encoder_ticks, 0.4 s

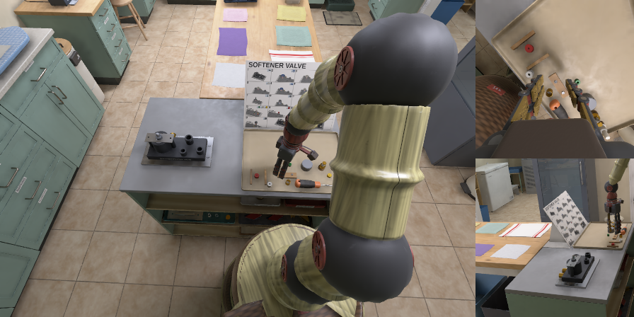R joints 22 0 36 117 1 27 -62, 395 -143 67, 0 1 -100, 63 -78 -1, 51. Torso joints 266. Camera 39 167 862, 49 -17 -86, -32 -95 0
2297,2050,2459,3379,2062,2353,1345,51,266

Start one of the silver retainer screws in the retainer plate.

2299,2059,2467,3377,2050,2337,1353,50,266
